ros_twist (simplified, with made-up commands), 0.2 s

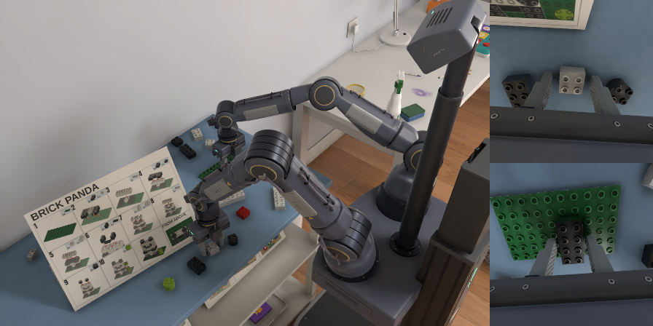R 592 85 30, 0 0 -100, -3 -100 0, 40. L 398 366 20, 0 0 -100, -21 -98 0, 51. Base. Camera -312 936 1193, 51 -52 -68, -73 -68 -3

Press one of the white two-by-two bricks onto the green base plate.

right_twist: {linear: {x: 0.000, y: 0.000, z: 0.000}, angular: {x: 0.00, y: 0.00, z: 0.00}}
right_gripper: {position: 0.040}
left_twist: {linear: {x: -0.001, y: -0.004, z: -0.001}, angular: {x: -0.01, y: 0.01, z: 0.00}}
left_gripper: {position: 0.011}
cmd_vel: {linear: {x: 0.000, y: 0.000}, angular: {z: 0.00}}
